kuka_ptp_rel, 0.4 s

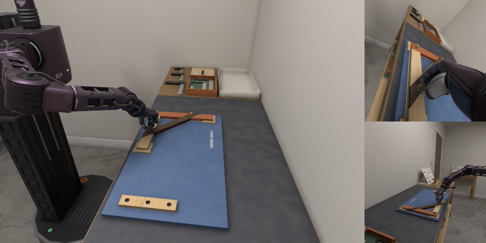R joints 90 50 -109 103 93 -31 -12, 500 -104 916, 3 4 -100, 49 87 5, 5, tips 13 29 104, 20 48 105, 5 46 105, -8 34 51, -18 34 45. Torso joints 678. Base. Camera 723 -835 1406, -10 85 -52, 99 12 1

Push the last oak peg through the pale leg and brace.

PTP_REL {A1 -1.39, A2 -0.43, A3 -0.11, A4 -0.88, A5 -0.57, A6 0.98, A7 -0.42}
GRIP(0.0)
SET_thumb({thumb_x -1.5, thumb_y -0.5, thumb_z 0.4})
SET_middle({middle_x 0.2, middle_y -0.9, middle_z -0.3})
SET_ring({ring_x 0.1, ring_y -0.1, ring_z -1.0})
